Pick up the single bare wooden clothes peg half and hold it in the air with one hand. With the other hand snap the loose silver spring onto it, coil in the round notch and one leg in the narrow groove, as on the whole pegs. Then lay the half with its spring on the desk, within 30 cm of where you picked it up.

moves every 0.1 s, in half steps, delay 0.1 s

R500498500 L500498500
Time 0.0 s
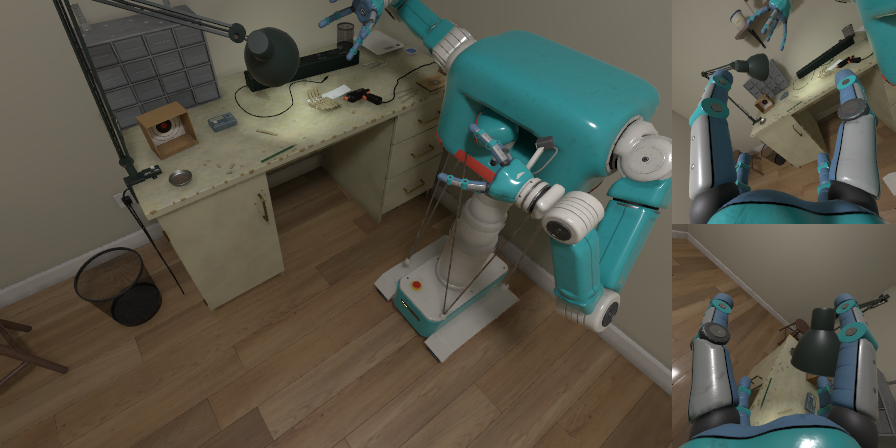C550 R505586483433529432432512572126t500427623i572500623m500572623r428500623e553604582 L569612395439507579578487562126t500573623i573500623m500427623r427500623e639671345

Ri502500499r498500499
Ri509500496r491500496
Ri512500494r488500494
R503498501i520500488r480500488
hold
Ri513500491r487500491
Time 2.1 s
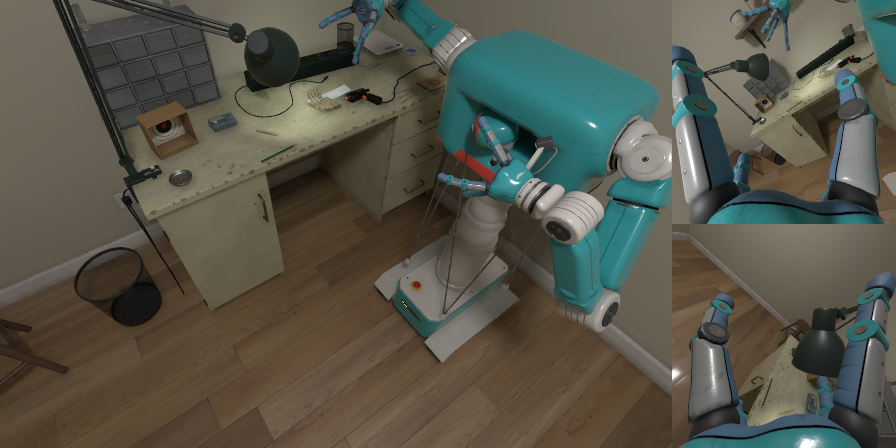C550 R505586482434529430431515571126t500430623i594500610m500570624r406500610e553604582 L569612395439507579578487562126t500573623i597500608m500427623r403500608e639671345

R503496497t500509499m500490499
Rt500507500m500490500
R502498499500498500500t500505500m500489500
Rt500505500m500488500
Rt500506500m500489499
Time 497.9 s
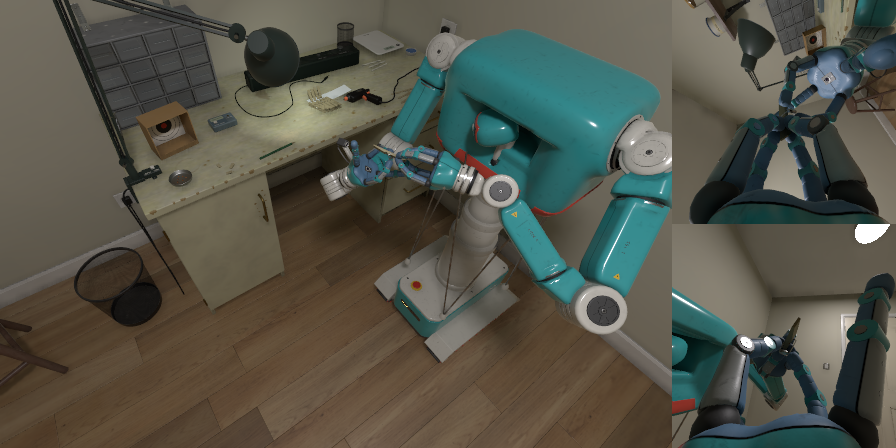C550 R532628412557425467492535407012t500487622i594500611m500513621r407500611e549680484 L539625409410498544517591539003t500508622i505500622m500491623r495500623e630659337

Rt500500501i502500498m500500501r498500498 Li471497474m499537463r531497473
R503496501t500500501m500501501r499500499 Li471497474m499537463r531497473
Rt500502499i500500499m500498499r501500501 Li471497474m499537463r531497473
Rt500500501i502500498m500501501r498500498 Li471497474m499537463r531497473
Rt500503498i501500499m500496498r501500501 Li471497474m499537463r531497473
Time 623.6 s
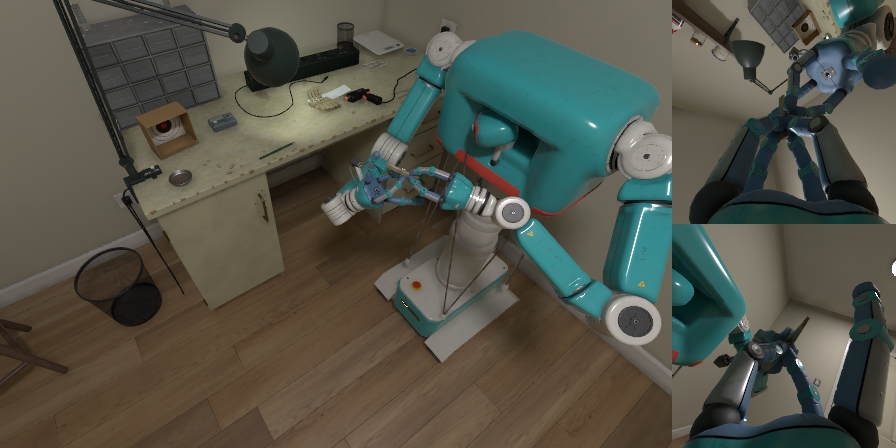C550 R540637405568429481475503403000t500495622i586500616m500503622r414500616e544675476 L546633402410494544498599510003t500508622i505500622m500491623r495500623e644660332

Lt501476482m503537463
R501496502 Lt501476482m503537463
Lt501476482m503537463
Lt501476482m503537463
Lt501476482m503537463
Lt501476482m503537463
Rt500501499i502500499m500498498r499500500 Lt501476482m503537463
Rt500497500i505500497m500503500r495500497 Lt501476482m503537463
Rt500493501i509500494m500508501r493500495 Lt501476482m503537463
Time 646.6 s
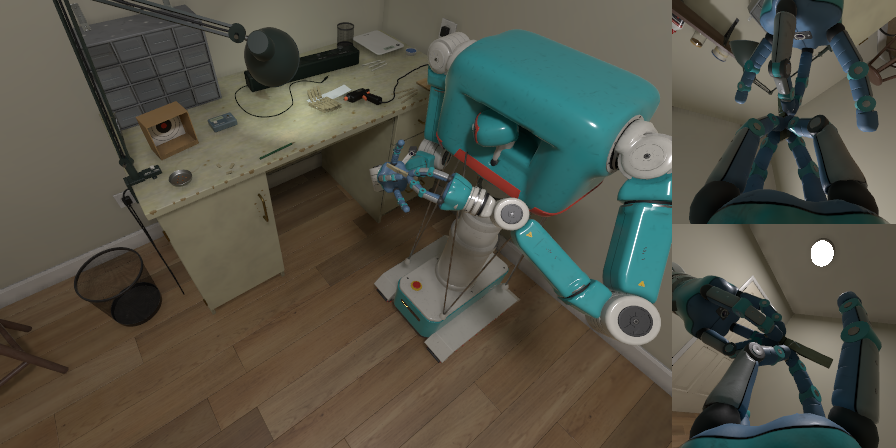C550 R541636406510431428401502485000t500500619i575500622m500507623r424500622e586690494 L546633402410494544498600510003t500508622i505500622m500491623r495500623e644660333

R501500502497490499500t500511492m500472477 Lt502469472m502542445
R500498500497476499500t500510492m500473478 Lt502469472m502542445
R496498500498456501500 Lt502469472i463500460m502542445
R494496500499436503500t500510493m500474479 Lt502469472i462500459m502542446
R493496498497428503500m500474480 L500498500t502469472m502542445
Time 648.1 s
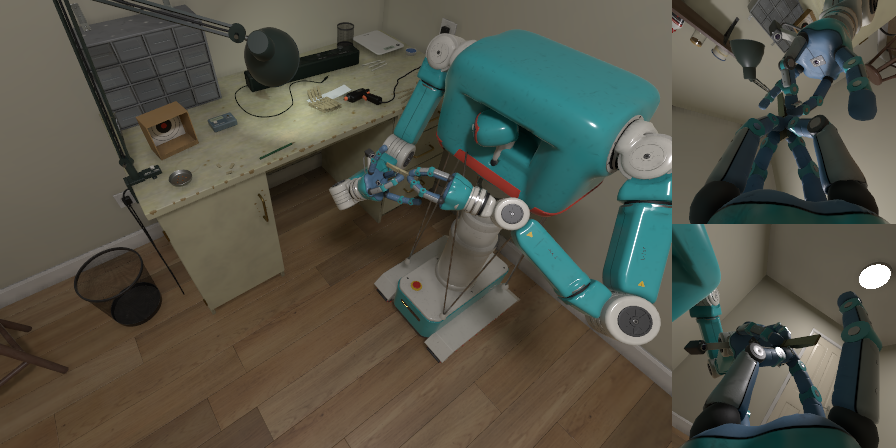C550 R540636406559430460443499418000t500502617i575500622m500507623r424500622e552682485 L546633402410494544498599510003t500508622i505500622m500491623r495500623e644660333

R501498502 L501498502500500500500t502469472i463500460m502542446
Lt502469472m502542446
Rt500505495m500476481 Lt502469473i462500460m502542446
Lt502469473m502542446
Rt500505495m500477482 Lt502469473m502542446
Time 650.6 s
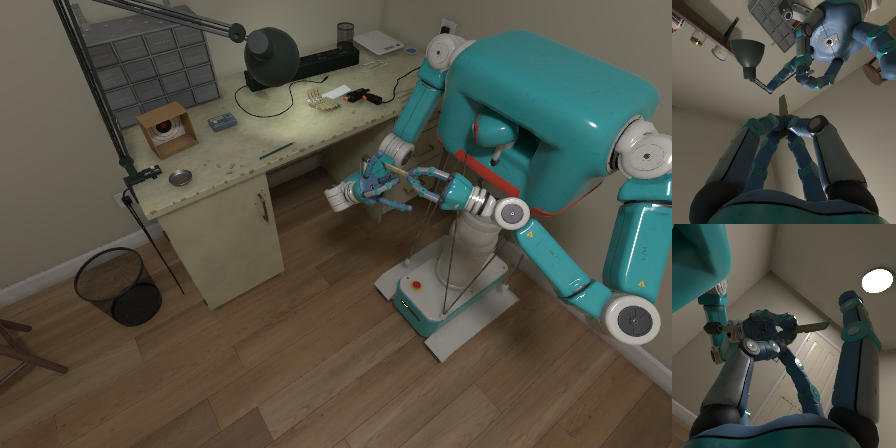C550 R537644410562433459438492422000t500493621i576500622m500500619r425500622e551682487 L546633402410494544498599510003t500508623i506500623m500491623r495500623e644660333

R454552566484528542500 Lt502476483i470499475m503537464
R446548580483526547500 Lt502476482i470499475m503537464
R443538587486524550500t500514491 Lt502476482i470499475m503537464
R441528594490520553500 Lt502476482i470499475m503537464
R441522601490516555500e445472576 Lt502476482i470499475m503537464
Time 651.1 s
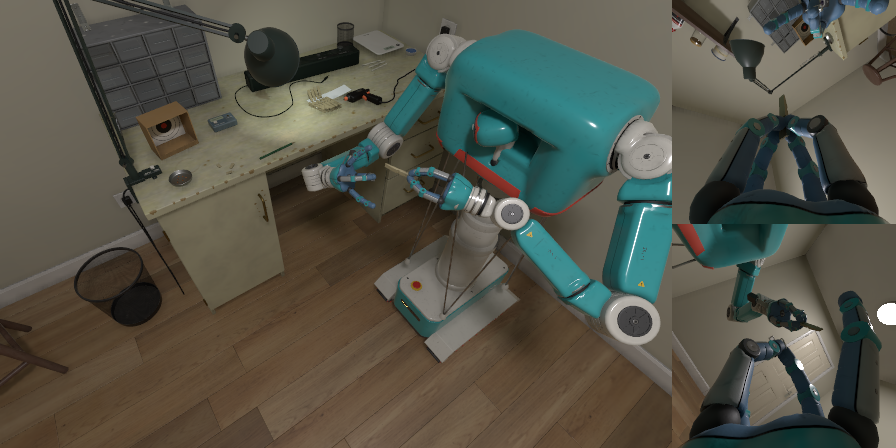C550 R523657429574456450433455441000t500492622i576500622m500499618r425500622e543681499 L546633402410494544498599510003t500508623i506500623m500491623r495500623e644660333

R442514602493510556500e437456589 Lt502476482m503537464
R443510604497506555500e434440599 Lt502476482i470499474m503537464
R443506606499504556500e439428599 Lt502476482i470499474m503537464
R446502607501502555500e447416598 Lt502476482i470499474m503537464
R447500605506498556500e455408591 Lt502476482i470499474m503537464
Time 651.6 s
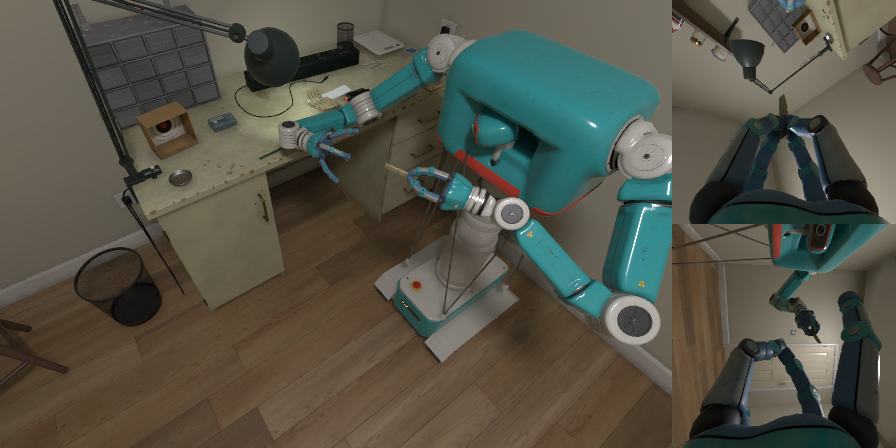C550 R507662458583496444461424448000t500492622i576500622m500499618r425500622e527667524 L546633402410494544498599510003t500508623i506500623m500491623r495500623e644660333

R450502606510496556500e463402586 Lt502476482i470499474m503537464
R453504603512494555500e475398577 Lt502476482i470499474m503537464
R456506599514494555500e486396571 Lt502476482i470499474m503537464
R457508597516492556500e495402562 Lt502476482i470499474m503537464
R461512591520492554500e507422553 Lt502476482i470499474m503537464
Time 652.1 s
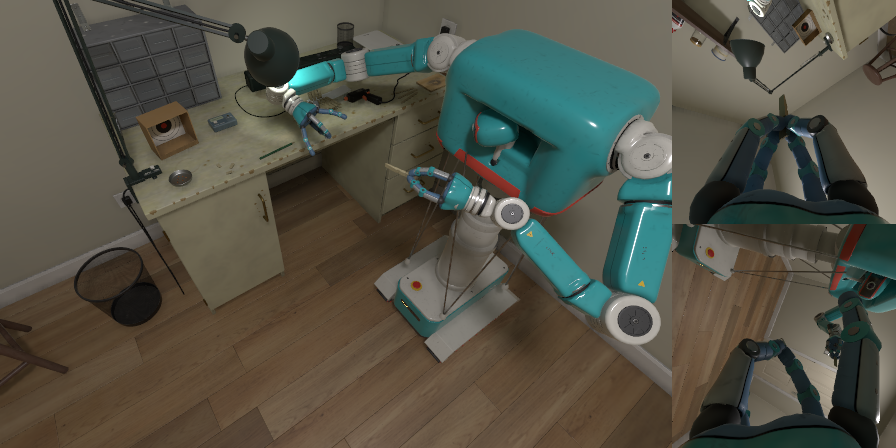C550 R494666487574545450505422438000t500492622i576500622m500499618r425500622e518640547 L546633402410494544498599510003t500508623i506500623m500491623r495500623e644660333

R465516585524492553500e515438548 Lt502476482i470499474m503537464
R468522582525492550500 Lt502476482i470499474m503537464
R471526579525492550500 Lt502476482i470499474m503537464
R476530573527492550500 Lt502476482i470499474m503537464
R480536567529494551500 Lt502476482i470499474m503537464
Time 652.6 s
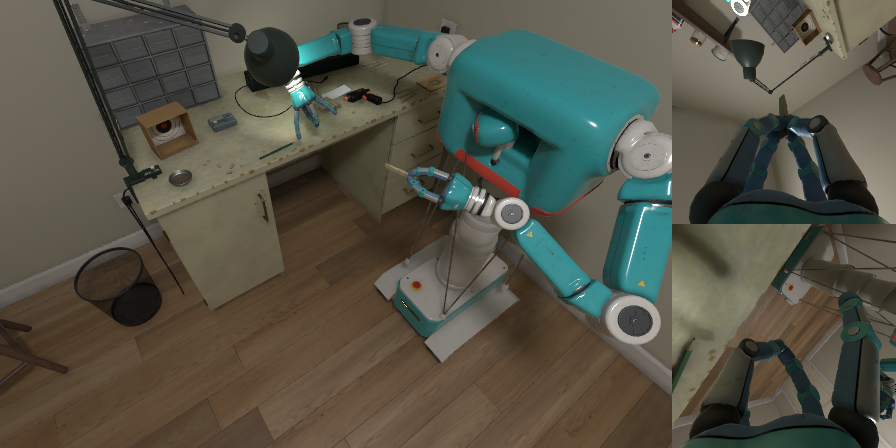C550 R483674512540587473546455423000t500492622i576500622m500499618r425500622e525620563 L546633402410494544498599510003t500508623i506500623m500491623r495500623e644660333

R483540559531496548500 Lt502476482i470499474m503537464
R487542552529498543500 Lt502476482i470499474m503537464
R490540542525498538500 Lt502476482i470499474m503537464
R493532532518498532500 Lt502476482i470499474m503537464
R496522523512500521500 Lt502476482i470499474m503537464
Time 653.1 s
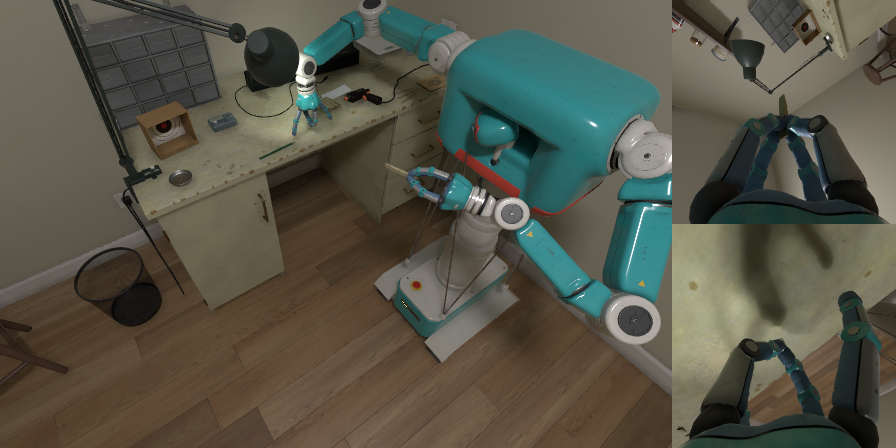C550 R479686526504600497558495418000t500492622i576500622m500499618r425500622e532609569 L546633402410494544498599510003t500508623i506500623m500491623r495500623e644660333

R498510511506500511500 Lt502476482i470499474m503537465
Lt502476482m503537465
Lt502476482m503537465
Lt502476482m503537465
Lt502476482m503537465
Lt502476482m503537465
R503500501t500513492m500487491 Lt502476482m503537465
R503504501t500510494m500490494 Lt502476482m503537465
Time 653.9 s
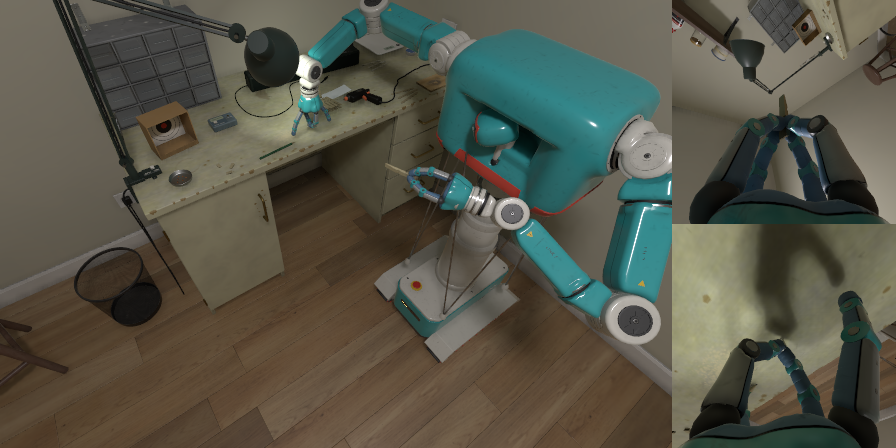C550 R479688527500600500558500418000t500492622i576500622m500499618r425500622e532608570 L546633402410494544498599510003t500508623i506500623m500491623r495500623e644660333

R502506499t500508496m500493496 Lt502476482m503537465
R500506500t500506497m500495497 Lt502476482m503537465
R501504502t500505497m500496497 Lt502476482m503537465
R501502502t500498501i505500497m500507504r494500497 Lt502476482m503537465
R500502500t500501500i520500487m500502502r480500487 Lt502476482m503536465
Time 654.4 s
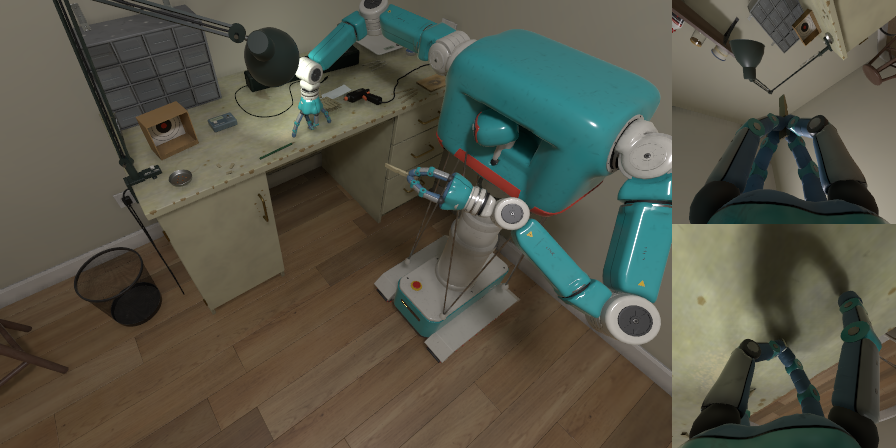C550 R479690528500600500558500418000t500493622i576500622m500500619r424500622e532610570 L546633402410494544498599510003t500508623i506500623m500491623r495500623e644660333

R500502500t500504498i515500491m500497498r485500491 Lt502476482m503536465
Ri505500498r495500497 Lt502476482m503536465
Ri495500503m500494497r506500504 Lt502476482m503536465
Ri494500504r506500504 Lt502476482m503536465
Ri495500503m500495497r506500503 Lt502476482m503536465
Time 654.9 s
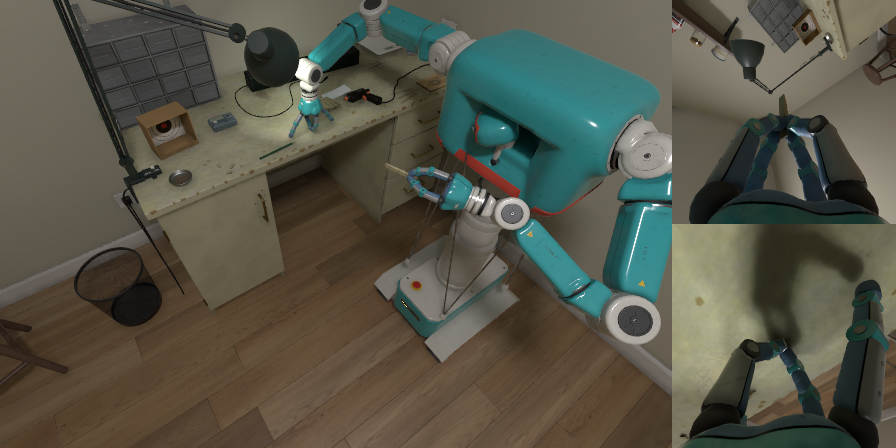C550 R479690527500600500558500418000t500493622i586500616m500502621r414500616e532611570 L546633402410494544498599510003t500508623i506500623m500491623r495500623e644660333

Rt500504498i495500503r505500503 Lt502476482m503536465r534500466
Rt500503498i496500502m500496497r502500501 Lt502476482m503536465
Rt500499500i503500498m500502500r495500497 Lt502476482m503536465
Rt500495501i511500493m500509502r489500493 Lt502476481m503536465
Rt500493501i514500491m500512502r489500493 Lt502476481m503536465
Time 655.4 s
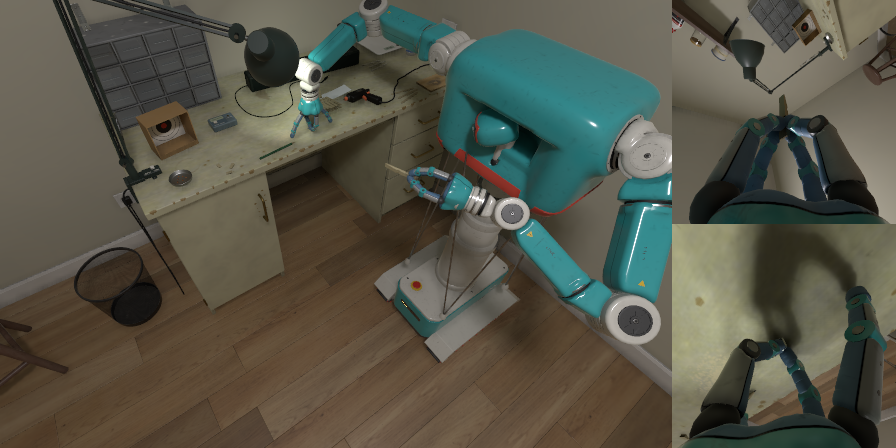C550 R479690527500600500558500418000t500491622i585500617m500504621r415500617e532611570 L546633402410494544498599510003t500508623i505500622m500491623r495500623e644660333

Rt500493501i511500492r490500493 Lt502476482m503536465
Rt500495500i506500495r493500495 Lt502476482i470499473m503536465
Rt500497500 Lt502476482m503536465
Rt500498500 Lt502476482m503536465
Lt502476482m503536465
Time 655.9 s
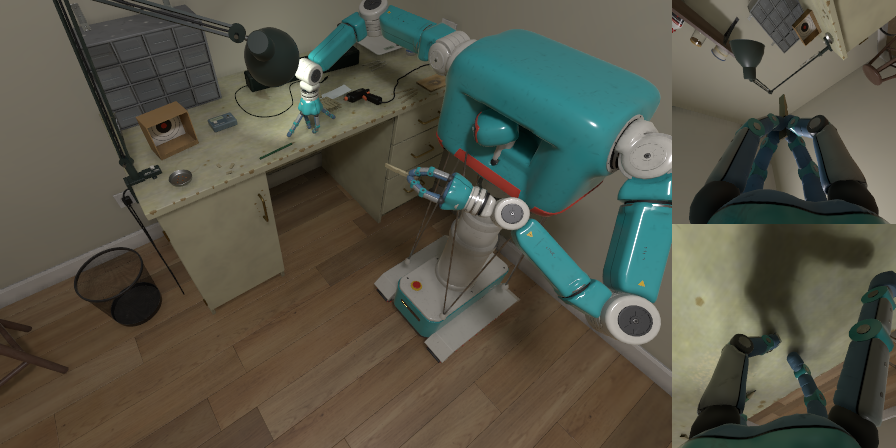C550 R479690527500600500558500418017t500484623i596500609m500514623r405500610e532611570 L546633402410494544498599510003t500508623i505500622m500491623r495500623e644660333

Lt502476482m503536465
Rt500501500 Lt502476482m503536465
Lt502476482m503536465
Lt502476482i470499474m503536465
Rt500501500 Lt502476482m503536465
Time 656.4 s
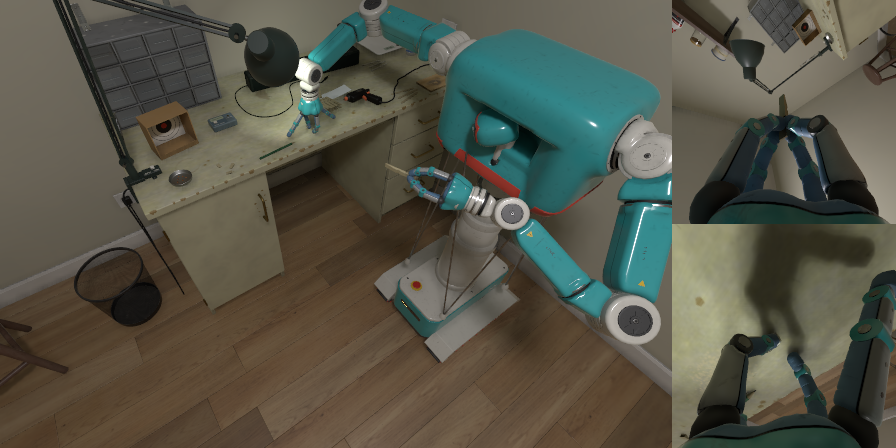C550 R479690527500600500558500418017t500484623i596500609m500515623r405500610e532611570 L546633402410494544498599510003t500508623i505500622m500491623r495500623e644660333

Rt500501500 Lt502476482m503536465
Rt500501500 Lt502476482m503536466
Rt500501500 Lt502476482m503536466
R500496500t500499500m500495500 Lt502476482m503536466
R500494500t500499500 Lt502476482m503536466
R501492502 Lt502476482m503536466
R503492501m500495500 Lt502476482m503536466
R502494499m500495500 Lt502476482i470499474m503536466
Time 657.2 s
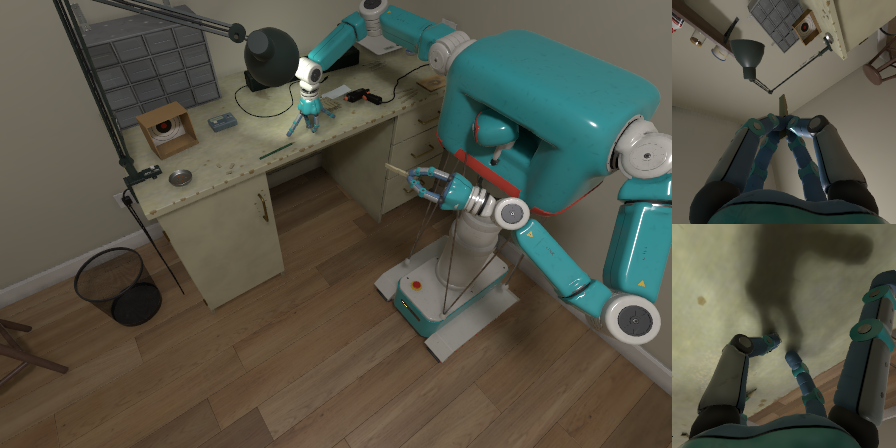C550 R478689528500600500558500418013t500484623i596500609m500510623r405500610e532610570 L546633402410494544498599510003t500508623i505500622m500491623r495500623e644660333

R500494500m500495500 Lt502476482i470499474m503536466
R500494500m500494500 Lt502476482i470499474m503536466
R501492502t500503499m500496498r499500499 Lt502476482i470499474m503536466
R503492501t500506497i498500502m500492494r501500500 Lt502476482i470499474m503536466
R502490499t500510495i495500504m500489491r504500503 Lt502476482i470499474m503536466
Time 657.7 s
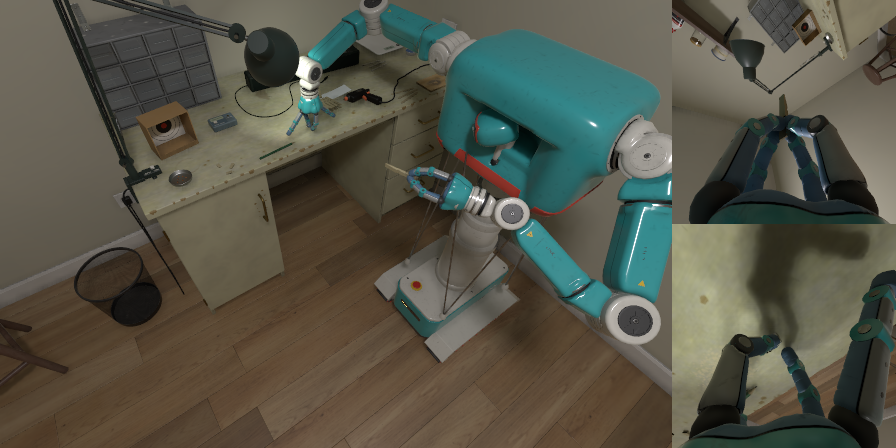C550 R479688528500600500558500418005t500485623i596500609m500503623r405500610e532609570 L546633402410494544498599510003t500508623i505500622m500491623r495500623e644660333

R504488499501500497500i493500506m500490493r506500504 Lt502476482i470499474m503536466
R513484495502498495500t500506497r505500504 Lt502476482i470499474m503536466
R523482492504496492500t500500501i495500504m500501501r505500503 Lt502476482i470499474m503536466
R532480488504494488500t500495503i504500497m500505505r492500493 Lt502476482i470499474m503536466
R539482485507494485500t500498501i506500495m500504502r490500492 Lt502476482i470499474m503536466
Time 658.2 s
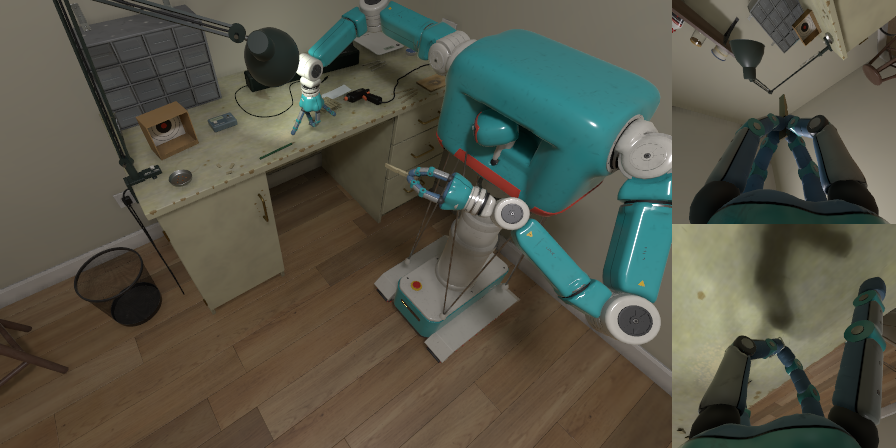C550 R482685526504600502559499420000t500489621i589500615m500500620r415500617e532606569 L546633402410494544498599510003t500508623i505500622m500491623r495500623e644660333

R546486481508494482500t500501499i505500496m500499499r493500494 Lt502476482i470499474m503536466
R548492480508492480500t500507497i500500499m500492494r502500501 Lt501476482i470499474m503536466
R545496483508492480500t500508496i496500504m500490493r505500504 Lt501476482i470499474m503536466
R544502486509492479500i495500504r505500504 Lt501476482i470499474m503536466
R541508489509492479500t500501500i495500504m500499500r506500504 Lt501476482i470499474m503536466
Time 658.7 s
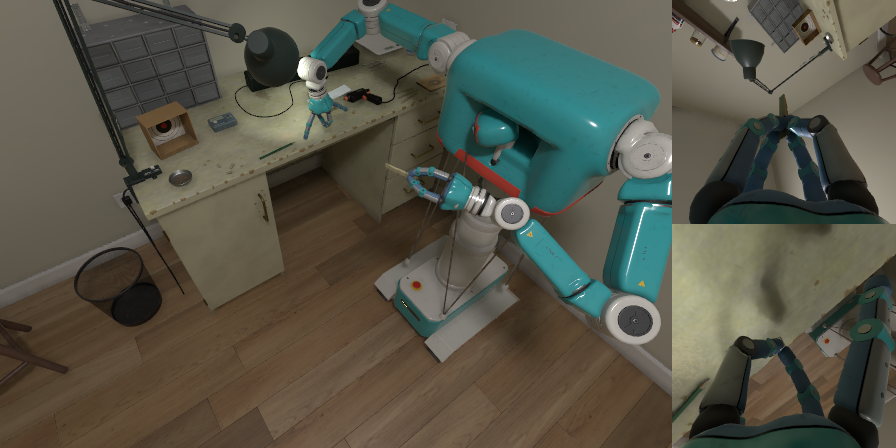C550 R495683521521597510564494424000t500490621i591500613m500500619r410500614e529611567 L546633402410494544498599510003t500508623i505500622m500491623r495500623e644660333

R536512493508494480500t500496502i506500495m500504504r493500494 Lt501476482i470499474m503536466
R532516499506494483500t500498501i506500495m500503502r492500494 Lt501476482i470499474m503536466
R524518502505494485500t500502499i504500497m500499499r494500496 Lt501476482i470499474m503536466r535499465
R518518504506496487500t500507497i498500502m500492494r503500503 Lt501476482i470499474m503536466
R514514503505496490500t500508496i495500504m500490493r505500504 Lt501476482i470499474m503536466
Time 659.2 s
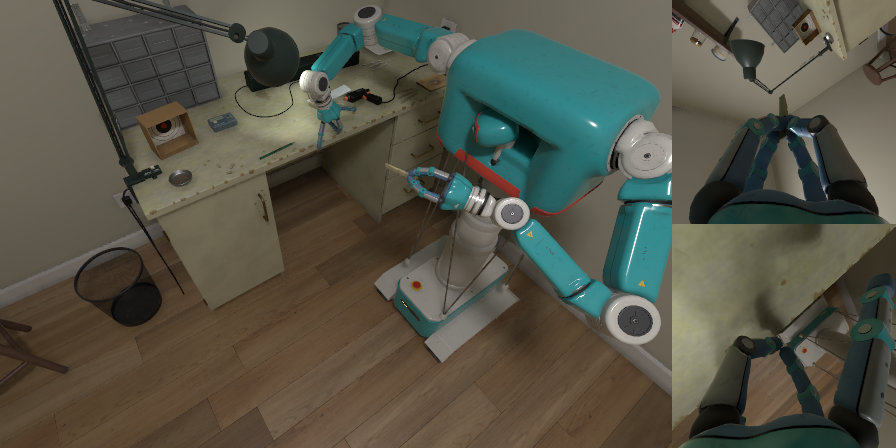C550 R503687520537591518567487427000t500489622i594500610m500501621r405500610e527619565 L546633402410494544498599510003t500508623i505500622m500491623r495500623e644660333

Ri494500505r506500505 Lt501476482i470499474m503536466
Rt500501500i494500504m500498500r507500505 Lt501476482i470499474m503536466r535499465
Rt500496502i505500496m500504503r494500495 Lt501476482i470499474m503536466r535499465
Rt500498501m500503501r492500493 Lt501476482i470499474m503536466r535499465
Rt500502499i504500496m500498498r493500495 Lt501476482i470499474m503536466r535499465
